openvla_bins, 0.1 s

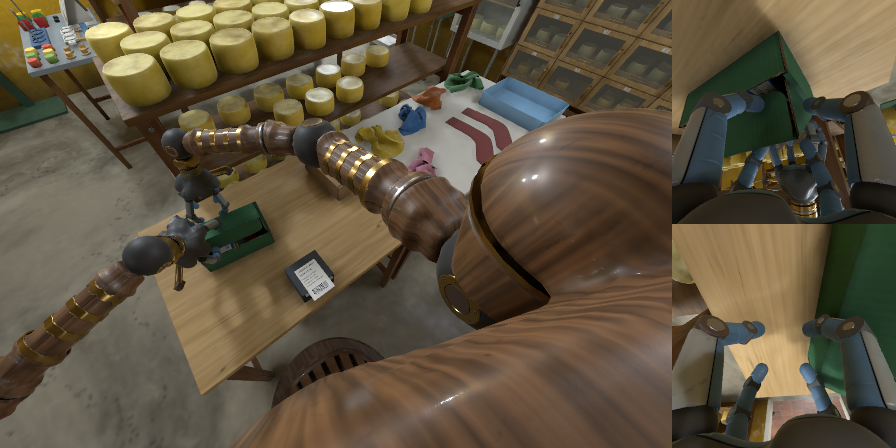R -474 -57 918, -12 60 79, -24 76 -61, 80, tips 0 -50 179, 49 -1 179, 0 50 179, -50 0 179. L -423 45 786, -13 -7 99, -75 66 -5, 80, tips 0 50 179, 52 0 179, -2 -50 179, -50 0 179. Base. Camera 814, 0 -54 -84

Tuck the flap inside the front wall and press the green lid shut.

128 128 128 128 128 128 104 128 128 128 128 128 128 128 128 128 128 128 128 130 130 128 123 123 131 105 128 128 128 128 128 128 128 128 128 128 128 128 128 128 128
